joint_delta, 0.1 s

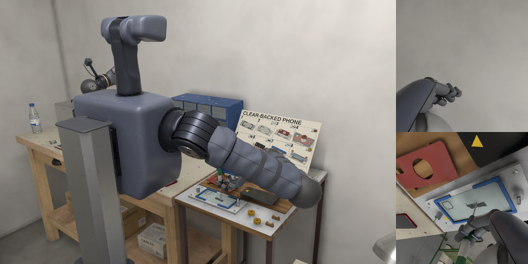R joints 42 47 -61 99 113 -67 101, 414 -59 127, -33 94 5, -2 4 -100, 50, tips 15 13 124, 25 77 125, 4 78 125, -10 43 56, -22 41 51. L joints 33 19 53 134 62 -85 72, 433 406 526, 71 -68 17, -67 -73 -14, 96, tips 15 12 123, 21 -106 124, 4 -106 125, -13 -107 122, -28 -104 102. Torso joints 807. Base. Camera -552 -718 701, 74 59 -32, 61 -79 -4

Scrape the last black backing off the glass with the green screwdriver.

R504478493497485509517485t501511499i498498500m502497499r500500500l500499501 L500500500498500501499500
